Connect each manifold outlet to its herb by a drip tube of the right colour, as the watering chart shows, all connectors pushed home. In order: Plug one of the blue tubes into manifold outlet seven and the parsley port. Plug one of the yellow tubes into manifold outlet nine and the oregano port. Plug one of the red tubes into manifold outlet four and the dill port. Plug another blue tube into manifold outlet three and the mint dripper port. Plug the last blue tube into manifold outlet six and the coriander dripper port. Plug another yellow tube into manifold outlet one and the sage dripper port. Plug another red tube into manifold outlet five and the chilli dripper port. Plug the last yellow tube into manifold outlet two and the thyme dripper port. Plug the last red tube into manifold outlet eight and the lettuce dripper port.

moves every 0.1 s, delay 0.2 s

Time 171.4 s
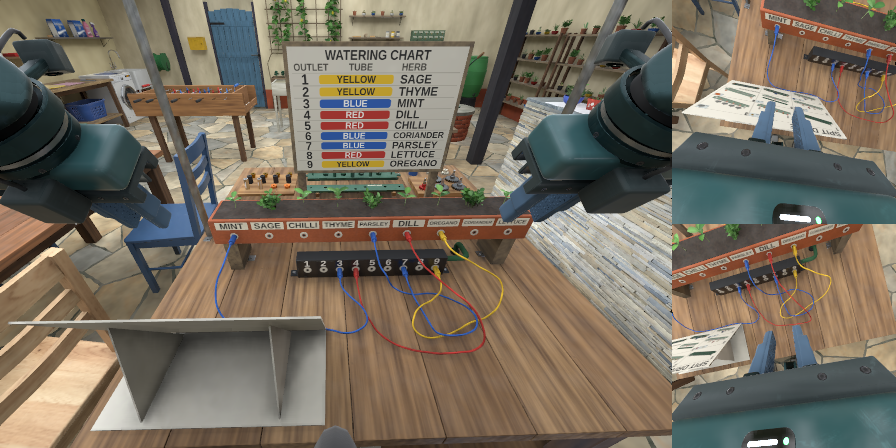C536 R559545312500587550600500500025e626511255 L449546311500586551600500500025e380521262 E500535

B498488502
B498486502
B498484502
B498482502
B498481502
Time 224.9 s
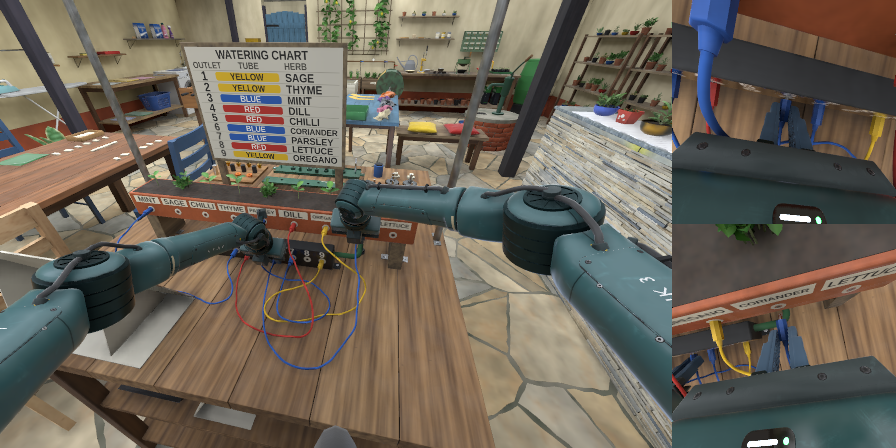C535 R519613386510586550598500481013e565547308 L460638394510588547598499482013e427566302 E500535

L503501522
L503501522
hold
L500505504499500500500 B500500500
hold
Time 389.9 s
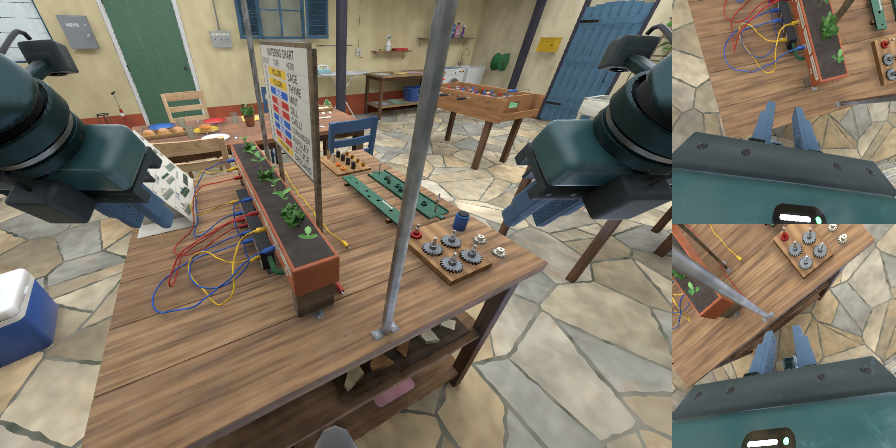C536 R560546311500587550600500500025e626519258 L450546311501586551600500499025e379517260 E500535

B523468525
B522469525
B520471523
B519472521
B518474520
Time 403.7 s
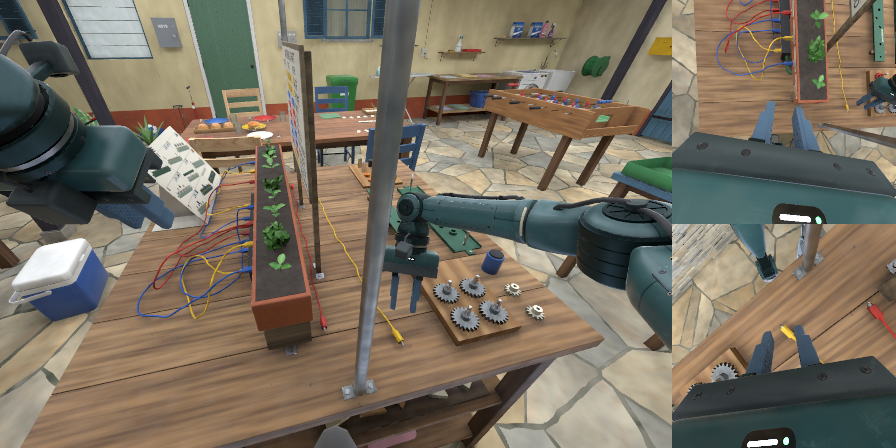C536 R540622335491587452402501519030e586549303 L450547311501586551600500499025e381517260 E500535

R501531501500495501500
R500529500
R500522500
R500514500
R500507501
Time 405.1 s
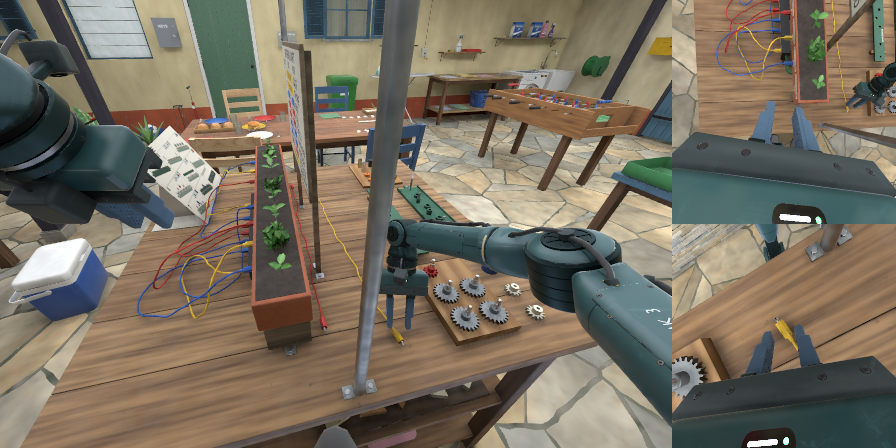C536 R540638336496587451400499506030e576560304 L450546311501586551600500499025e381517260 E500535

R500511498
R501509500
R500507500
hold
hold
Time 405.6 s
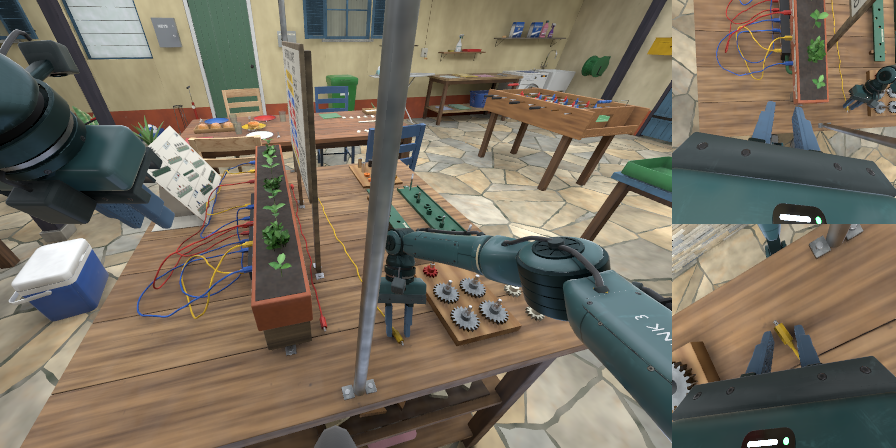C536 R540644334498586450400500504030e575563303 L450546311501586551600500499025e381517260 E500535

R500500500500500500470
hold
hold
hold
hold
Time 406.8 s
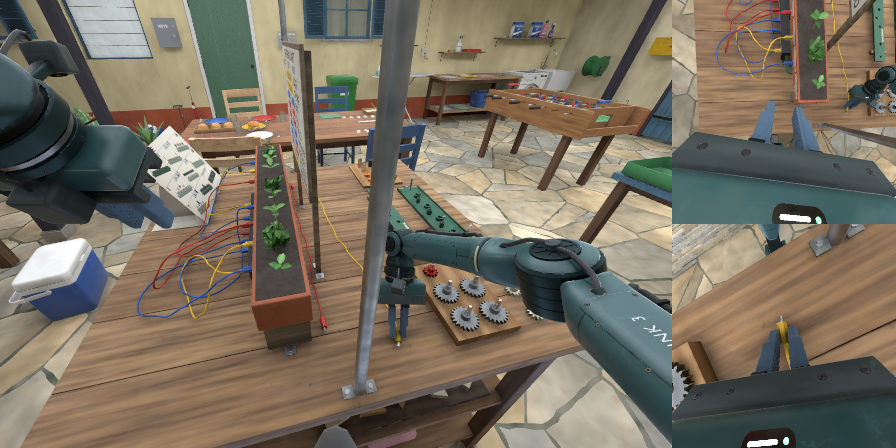C536 R540643335498586450400500504013e574564303 L450546311501586551600500499025e381517260 E500535

R502463504500507500500
R502458505500513500500
R501453506500522500500e525473497
R500451507500529500500e529471493
R500450509500534500500e532473490
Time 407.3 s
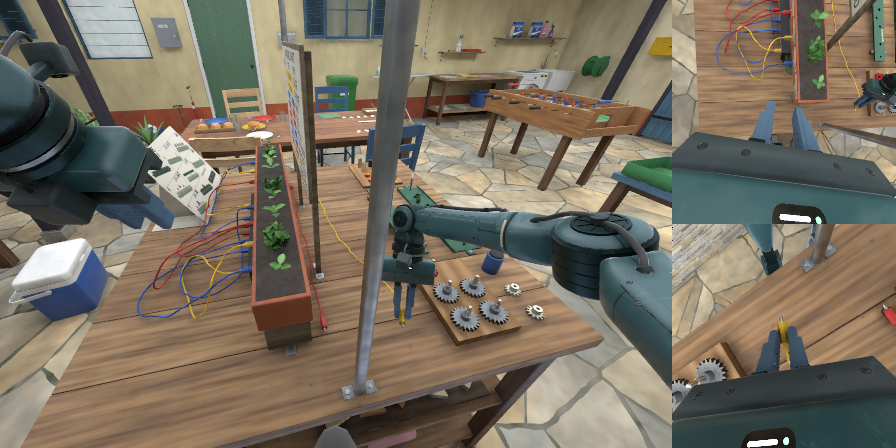C536 R541626337491587451402500518013e582554304 L450547311501586551600500499025e381517260 E500535

R501450510500536500500e532475487
R501449510500538500500e532473484
R500448510500538501500e531475482
R501446511499538503500e530476479
R501444512499537504500e527476478
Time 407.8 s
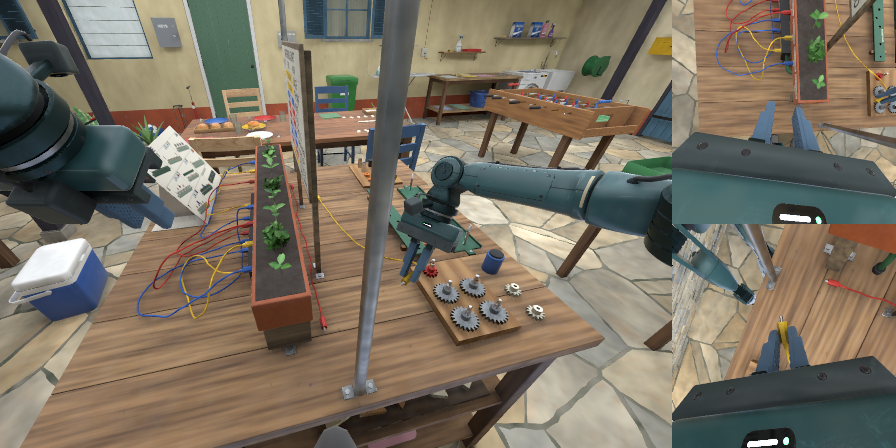C536 R541599341464587466431500573013e598539298 L450546311501586551600500499025e381517260 E500535

R501441512499537506500e525475476
R501439512500537507500e524476474
R503438513500537508500e521477474
R503438513500537508500e517478475
R503438513501536509500e513476475
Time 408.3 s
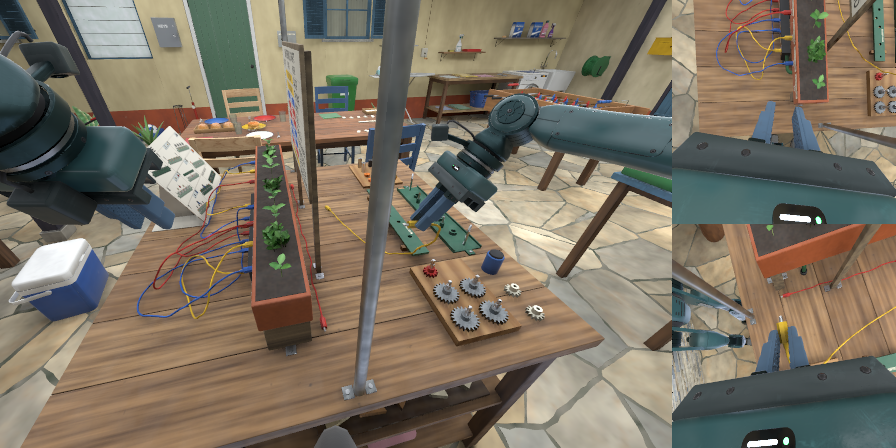C536 R542569347442582498491497600013e612527286 L450547311501586551600500499025e381518260 E500535

R503436512502534510500
R503434511505531511500
R503433510508528512500e507479477
R502433509511526513500e505479477
R502431508513524513500e502479478
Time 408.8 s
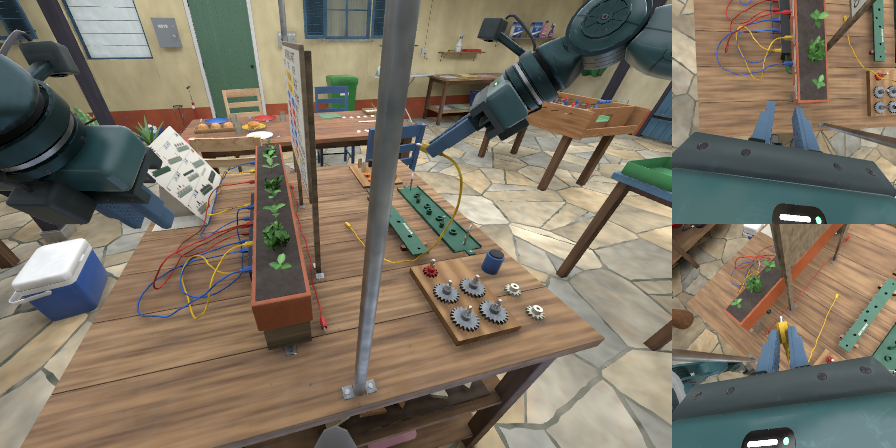C536 R544536353439569538550496586013e618515273 L450547311501586551600500499025e381517260 E500535

R502431508514523513500e498478480
R503430507514523513500e494474481
R503433506514522513500e491473482
R503436505514520512500e489477486
R503445504512516510500e490483493
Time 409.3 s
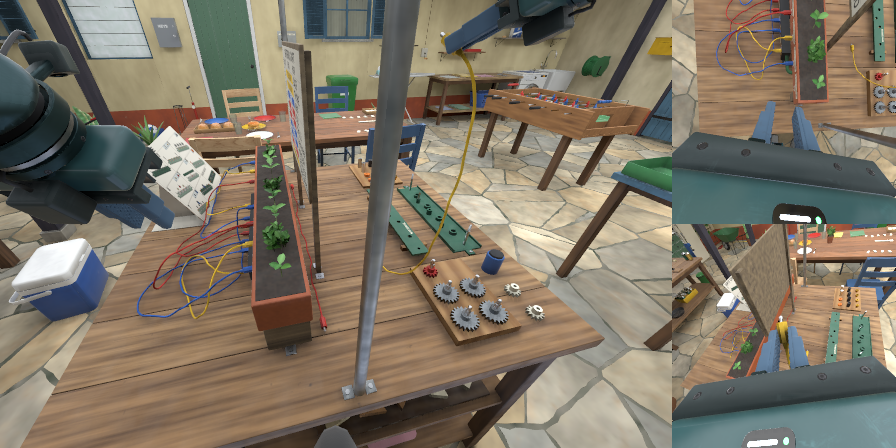C536 R545500357451542576582495556013e618503262 L450547311501586551600500499025e381517260 E500535

R503454504511512508500e492490499
R503463503510509506500e494495502
R502470502509506504500
R501473501508504503500
R500474500508504503500
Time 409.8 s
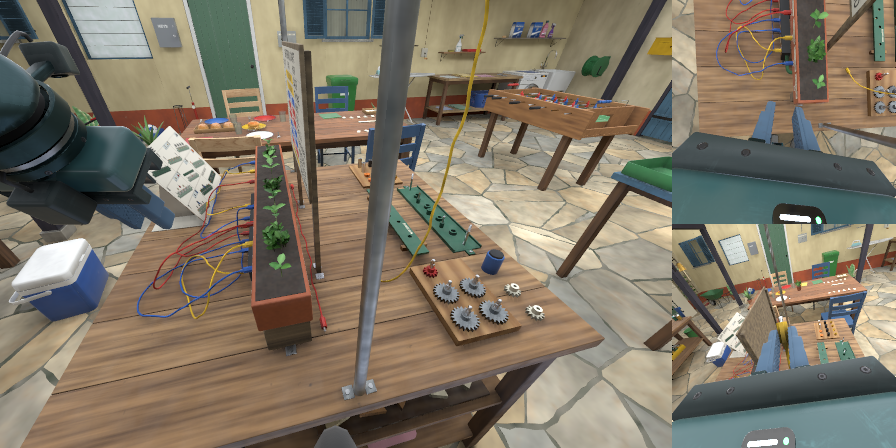C536 R546475358466519592594499535013e614495259 L450547311501586551600500499025e381517260 E500535

R500475500507504503500
R501475501507504503500
R501472501508504503500
R501468500509503502500
R501461500509503502500
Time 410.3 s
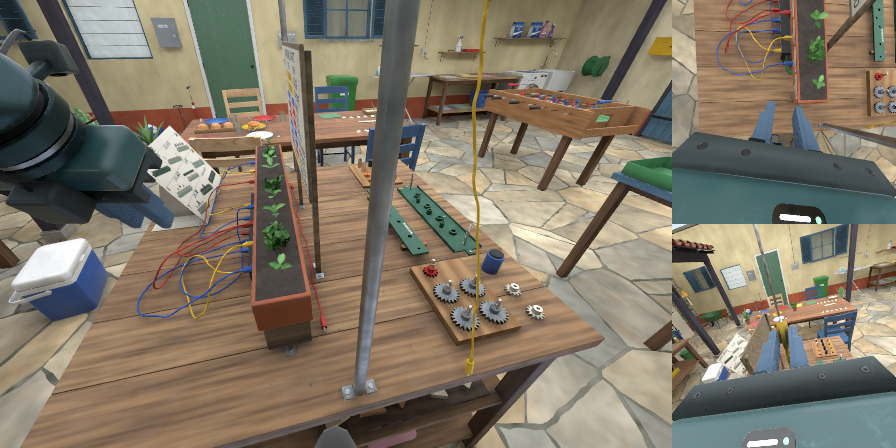C536 R547461359472504596596500528013e611492259 L450546311501586551600500499025e381517260 E500535

R501453500509502503500
R500444500509501503500
R499438500510500503500
R499434500511500502500
R500433500511500502500
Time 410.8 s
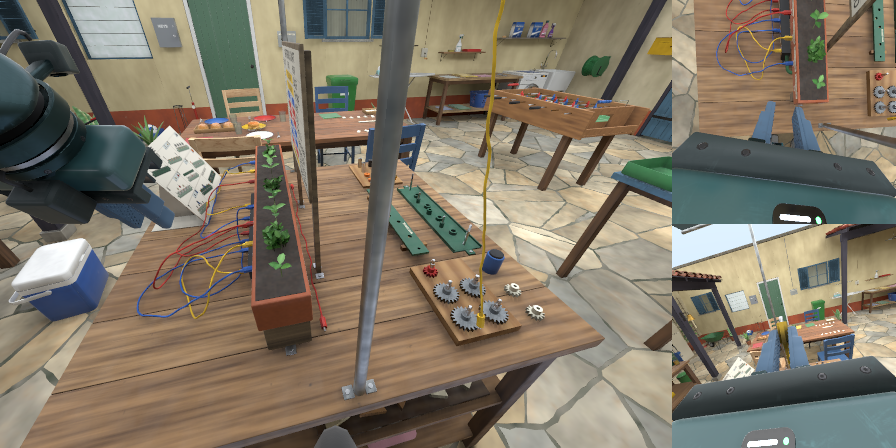C536 R547437359475488596597500525013e604488261 L450546311500586551600500499025e381517260 E500535

R500439500509501503500e463485509
R500448499508501503500e463487508
R500461499507500501500e469491507
R501475500504500501500
R501488501502500501500
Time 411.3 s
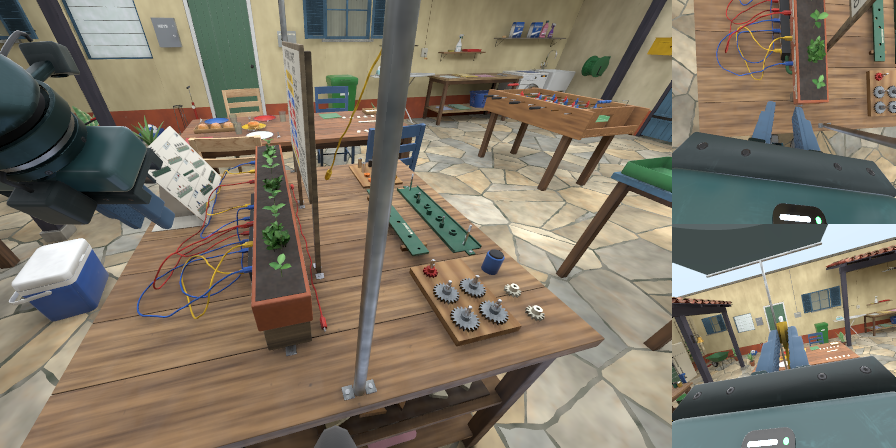C536 R547407358477472593597500524013e587481266 L450547311500586551600500499025e381517260 E500535

hold
hold
hold
hold
hold
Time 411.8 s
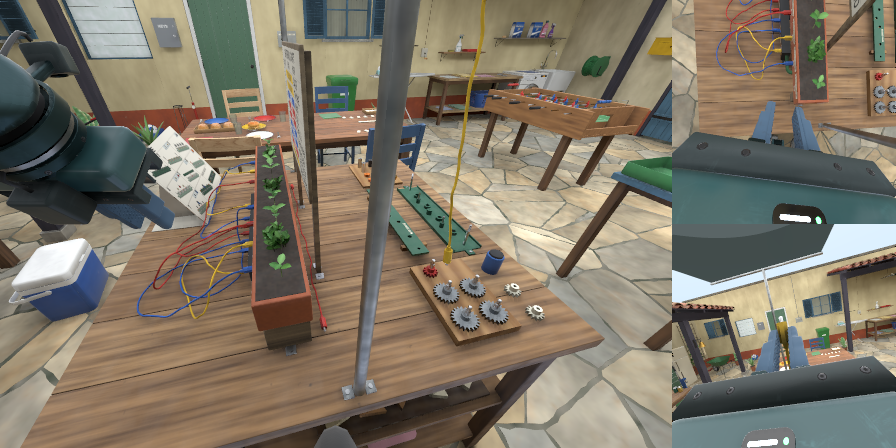C536 R547402358477469592597500525013e580480268 L450547311501586551600500499025e381517260 E500535

B498501497
B492505491
B484510481
B476516471
B469521461
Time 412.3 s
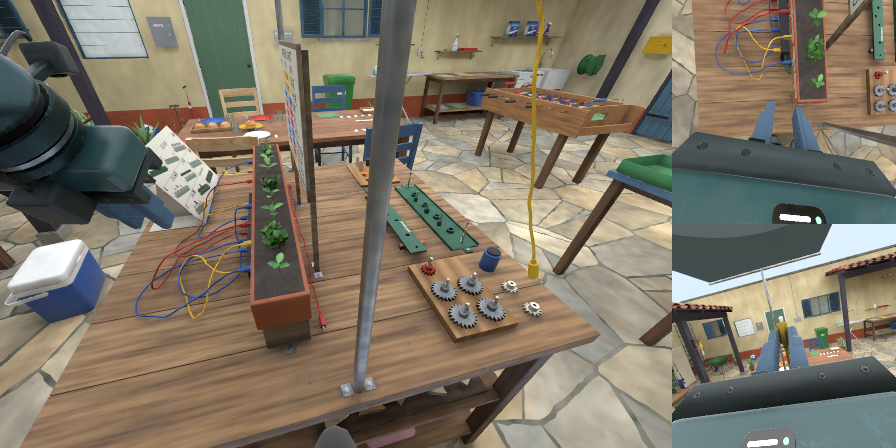C536 R547403359477469592597500525013e580480269 L450547311500586550600500499025e380517259 E500535

B462526452
B456530445
B451534439
B447537434
B444540429
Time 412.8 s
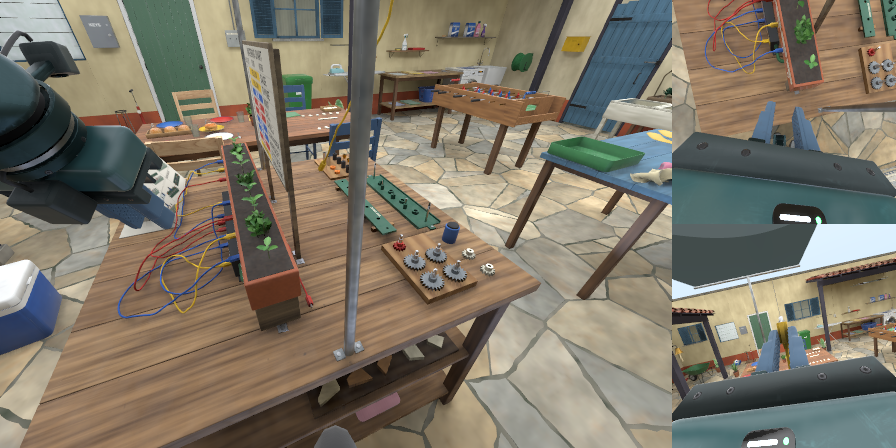C536 R547402358477469592597500525013e581480272 L450547311500586550600500499025e381517260 E500535

B443541426
B442542425
B442542426
B442541427
R499500500 B444540429
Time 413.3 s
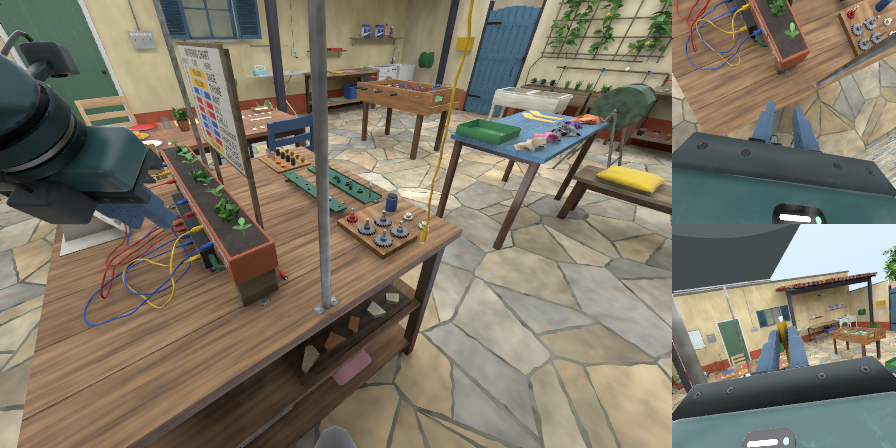C536 R547402358477469592597500525013e581480273 L450547311500586551600500499025e381517260 E500535

B448537433
B452534439
B457530446
B463526453
B469521461
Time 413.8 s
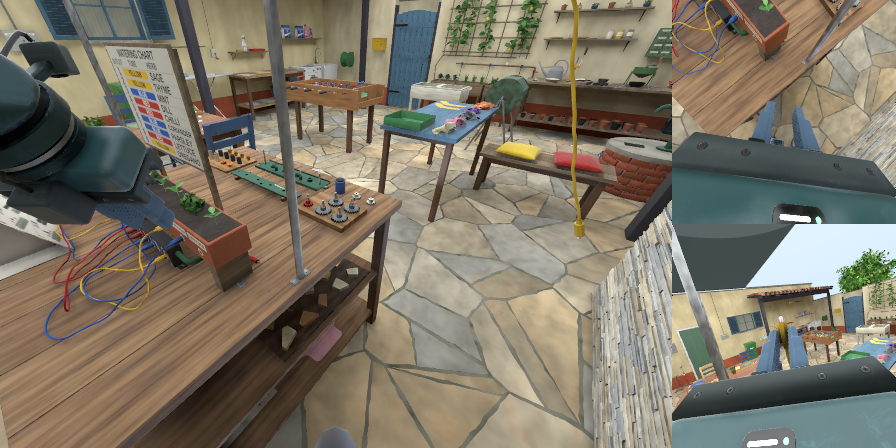C536 R547402358477469592597500525013e581480272 L450547311500586551600500499025e381517260 E500535

B476515470
B484510481
B493505490
hold
hold
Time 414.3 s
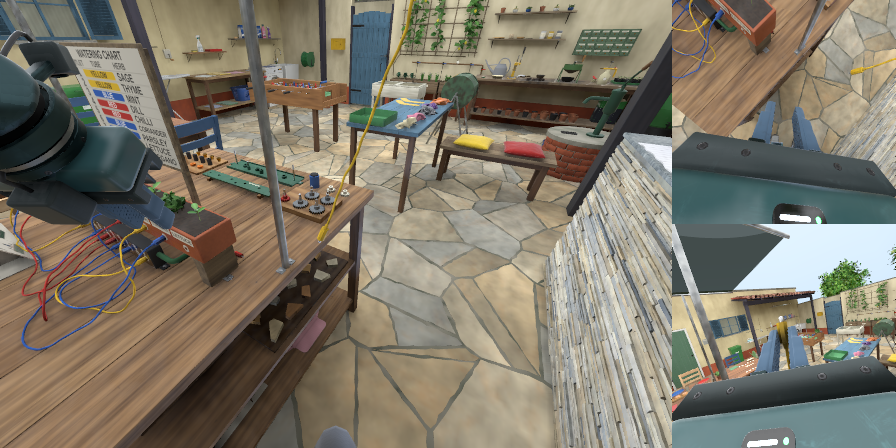C536 R547402358477469592597500525013e581480269 L450547311501586551600500499025e381517261 E500535

hold
hold
hold
hold
hold
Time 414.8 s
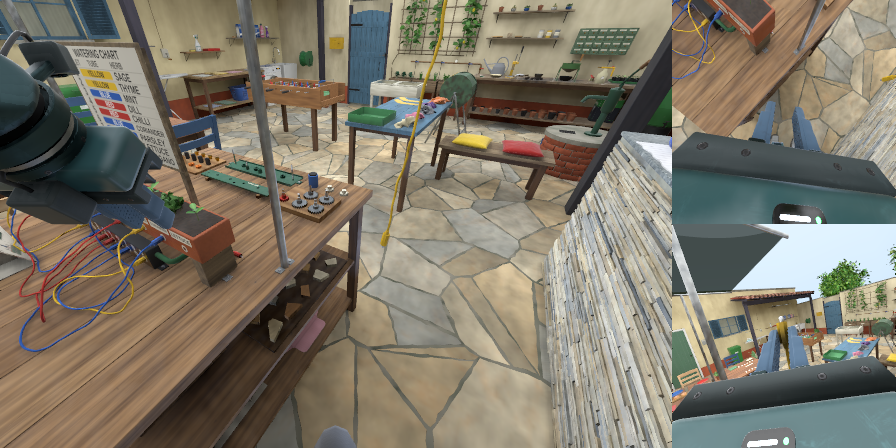C536 R547402358477469592597500525013e581480268 L450547311501586551600500499025e381517260 E500535

hold
hold
hold
hold
L504503502498497499515
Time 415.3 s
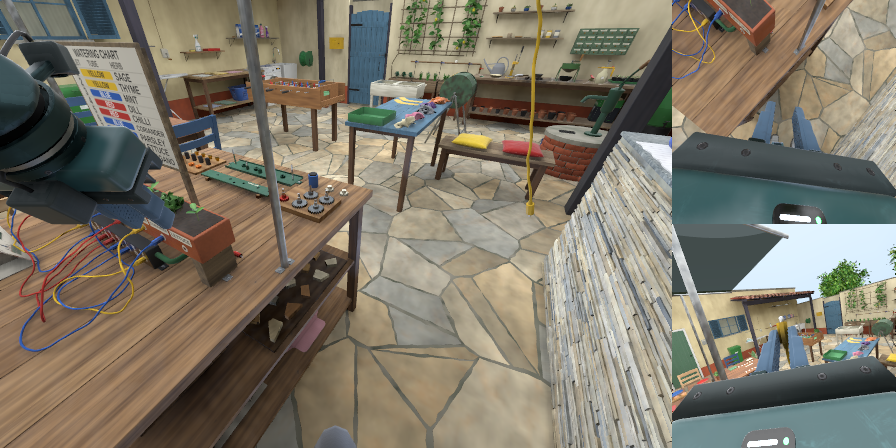C536 R547402358477469592597500525013e581480268 L450547311501586551600500499025e381517260 E500535

L508507505495494498500
L515512509490490496500
L520516512487486494500
L526520516484482492500
L531523518481479491500
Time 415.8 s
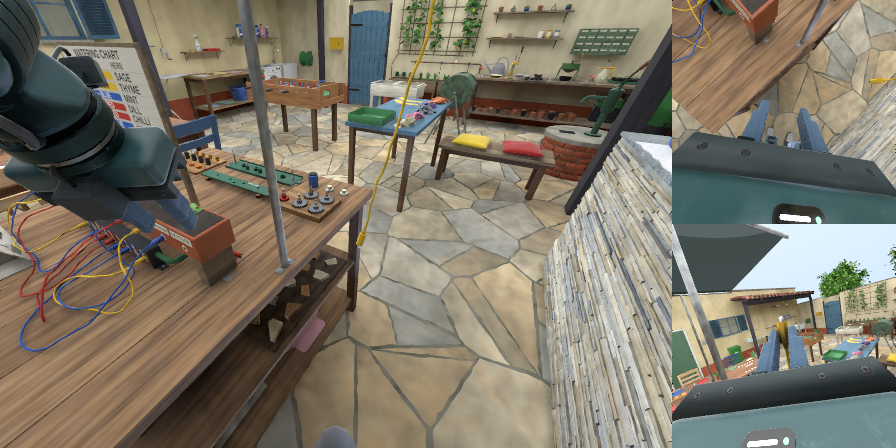C536 R547402358477469592597500525013e581480268 L454550314499591542599496510040e384515265 E500535

L533525519480478491500
L534524519480478491500e532501533
L533523518480478491500
L534522518480478490500
L535522519482478489500
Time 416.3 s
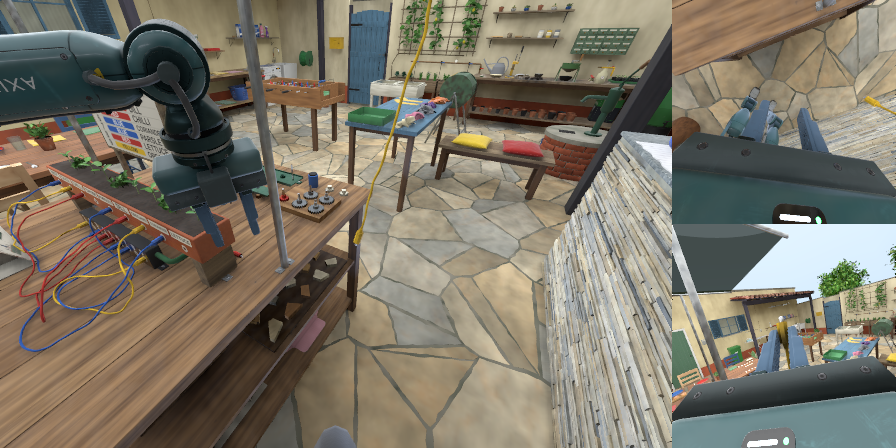C536 R547402358477469592597500525013e581480268 L470562323504600508587492549040e400514283 E500535

L537521520484478488500
L539520519486478485500
L541518519489478482500
L542517521492478480500e508523510
L543516522494478479500e506523508
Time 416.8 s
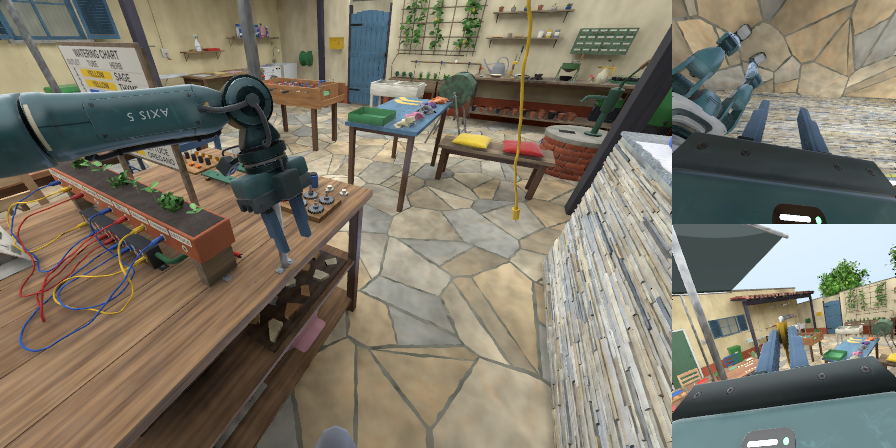C536 R547402358477469592597500525013e581480268 L490573333529594483559496581040e413522296 E500535

L544515522495478478500e504526507
L544514522495478477500e503530506
L543514523495478477500e506530506
L541514523495478478500
L537512521495480481500
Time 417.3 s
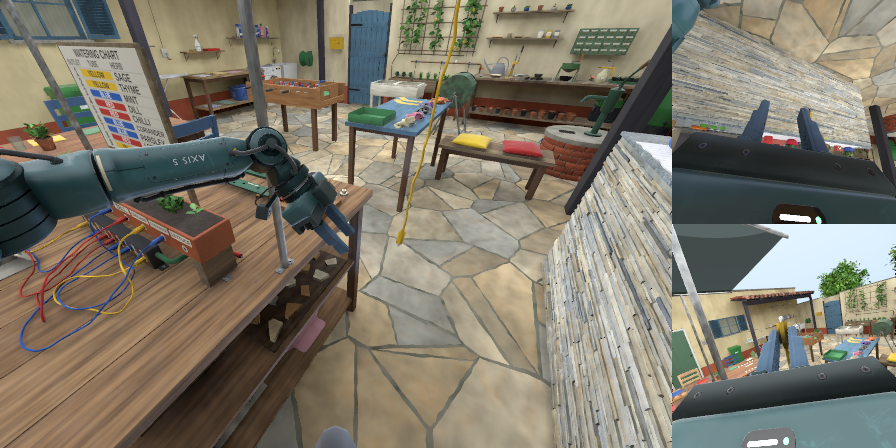C536 R547402358477469592597500525013e581480268 L512581344567574491521493598040e418536301 E500535

L532509518496483483500
L523506513498487487500
L514504508499491492500
L507501504500496496500
hold
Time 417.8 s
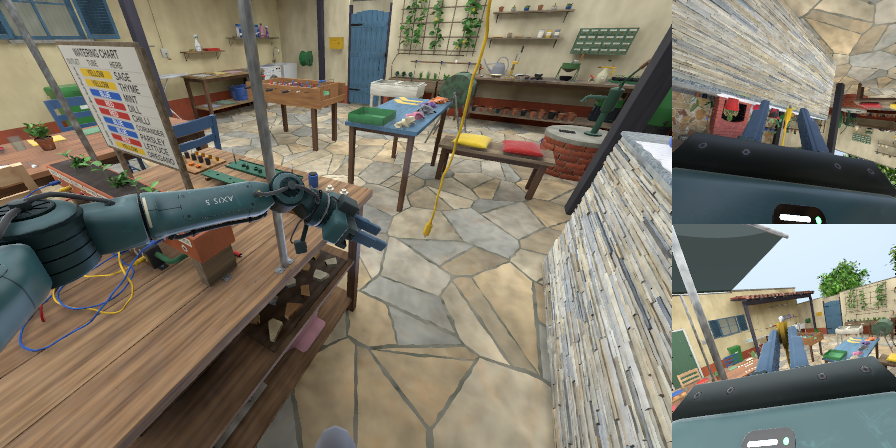C536 R547402358477469592597500525013e580480268 L528586354585552509489500599040e422549303 E500535

L500499500
hold
hold
hold
hold
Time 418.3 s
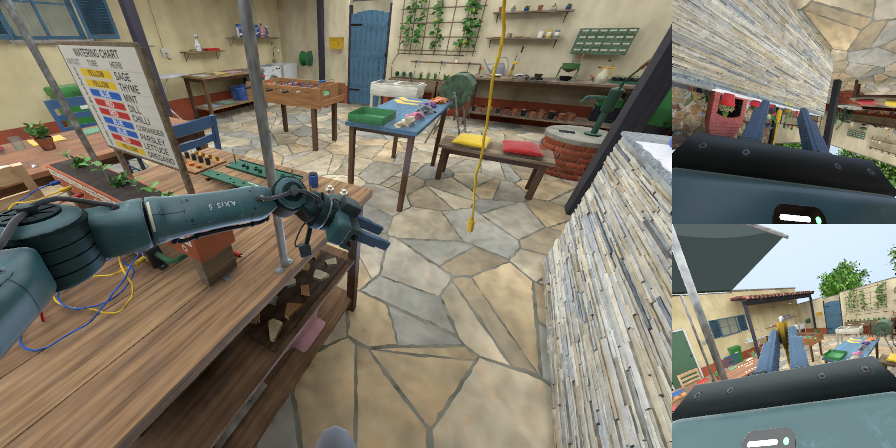C536 R547402358477469592597500525013e580480268 L529586354586550511487500599040e423550303 E500535

L500500499
hold
hold
hold
hold
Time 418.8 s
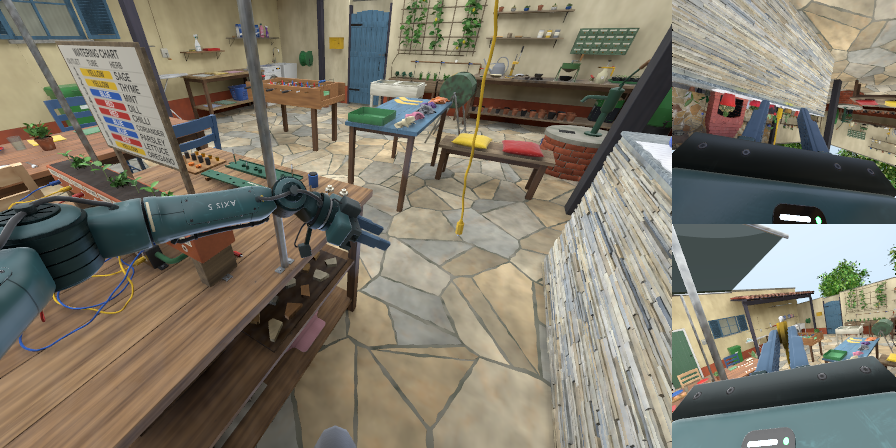C536 R547402358477469592597500525013e580480268 L529586354586550511487500599040e423550303 E500535

hold
hold
hold
hold
hold
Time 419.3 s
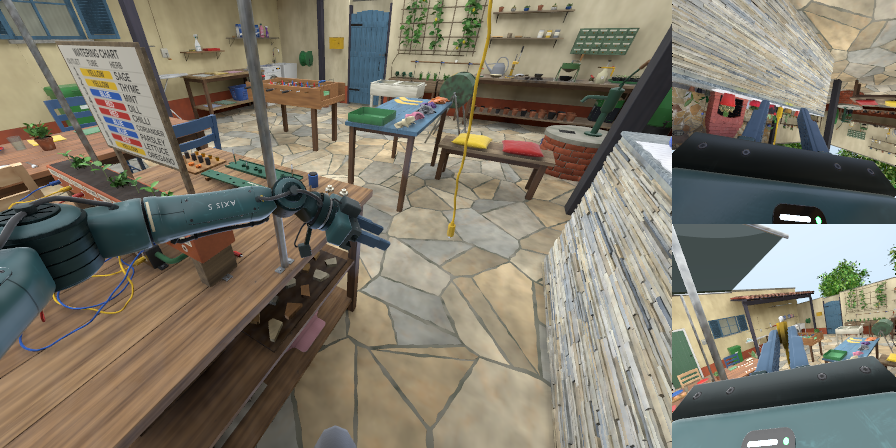C536 R547402358477469592597500525013e580480268 L529586354586550511487500599040e423550303 E500535

hold
hold
hold
hold
hold
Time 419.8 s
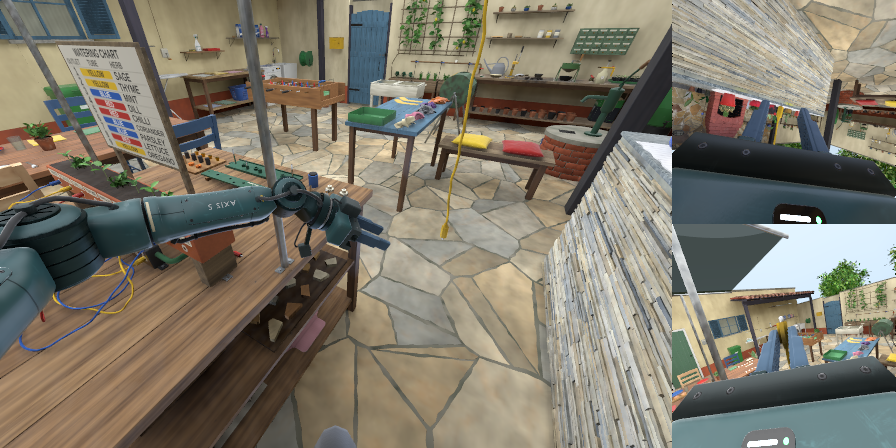C536 R547402358477469592597500525013e580480268 L529586354586550511487500599040e423550303 E500535

hold
hold
hold
hold
hold
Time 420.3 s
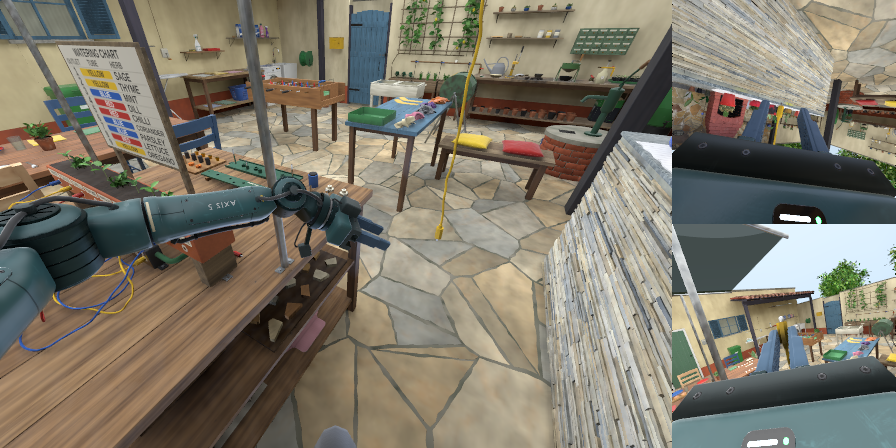C536 R547402358477469592597500525013e580480268 L529586354586550511487500599040e423550303 E500535

hold
hold
hold
hold
hold
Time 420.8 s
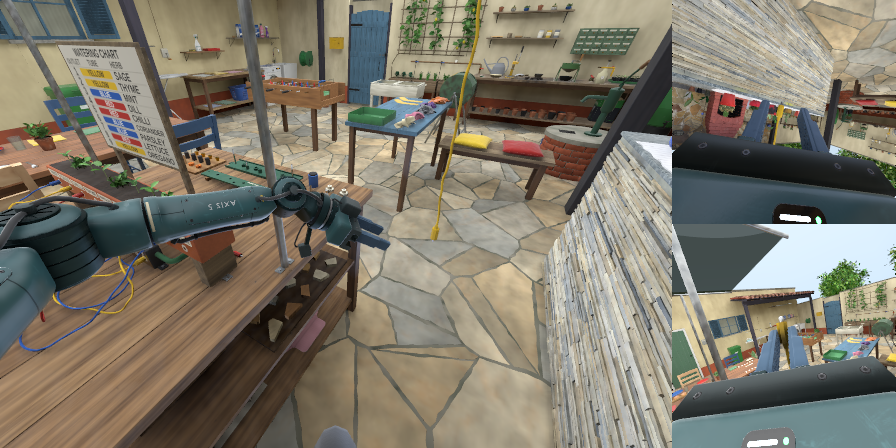C536 R547402358477469592597500525013e580480268 L529586354586550511487500599040e423550303 E500535

hold
hold
hold
hold
hold
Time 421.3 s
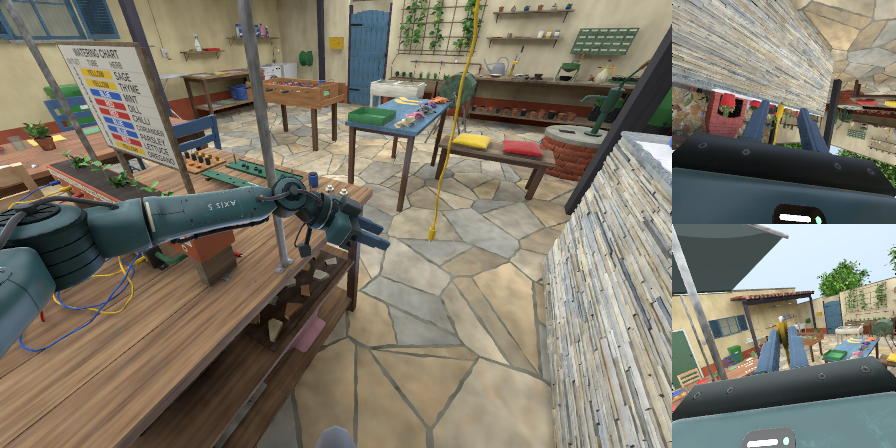C536 R547402358477469592597500525013e580480268 L529586354586550511487500599040e423550303 E500535

hold
hold
hold
hold
hold
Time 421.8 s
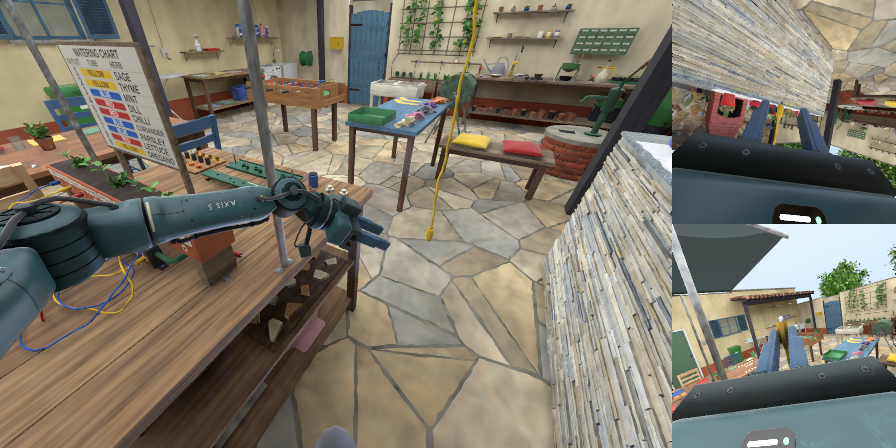C536 R547402358477469592597500525013e580480268 L529586354586550511487500599040e423550303 E500535

hold
hold
hold
hold
hold
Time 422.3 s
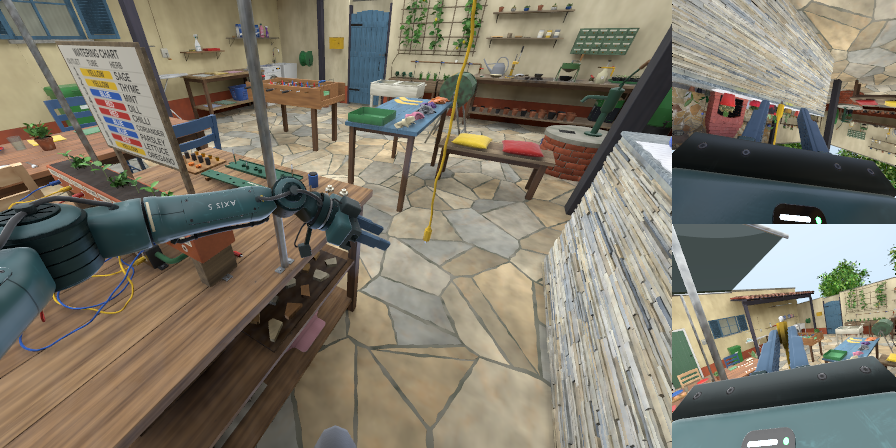C536 R547402358477469592597500525013e580480268 L529586354586550511487500599040e423550303 E500535

hold
hold
hold
hold
hold
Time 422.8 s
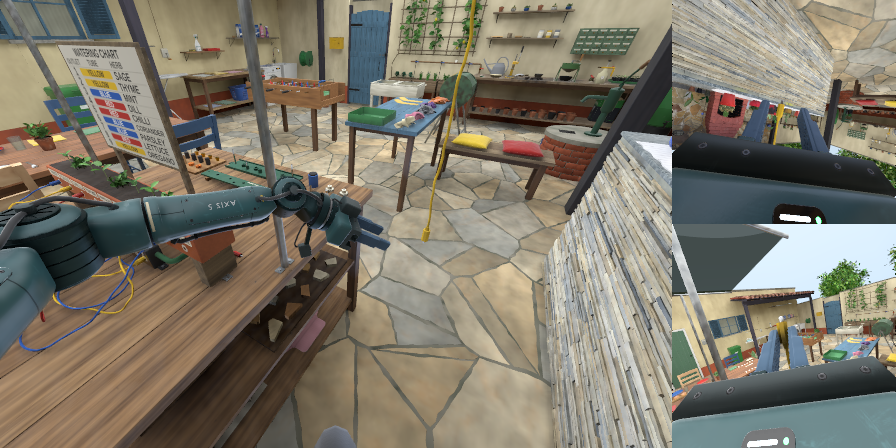C536 R547402358477469592597500525013e580480268 L529586354586550511487500599040e423550303 E500535

hold
hold
hold
hold
hold
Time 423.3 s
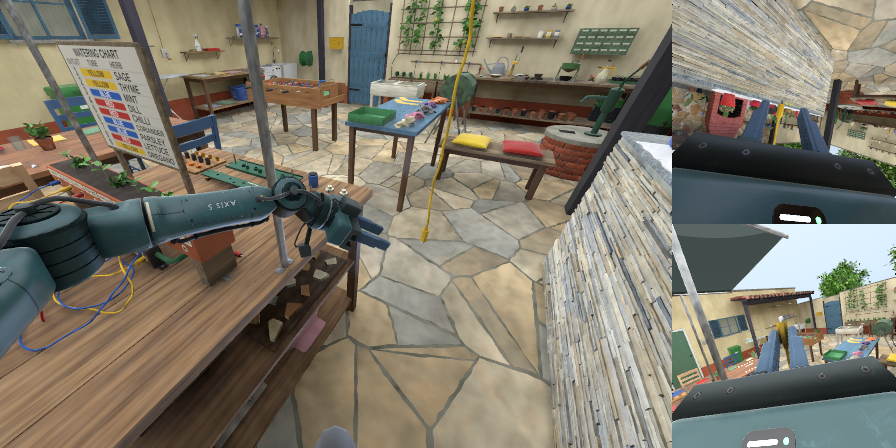C536 R547402358477469592597500525013e580480268 L529586354586550511487500599040e423550303 E500535

hold
hold
hold
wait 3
L506500501
L513500502
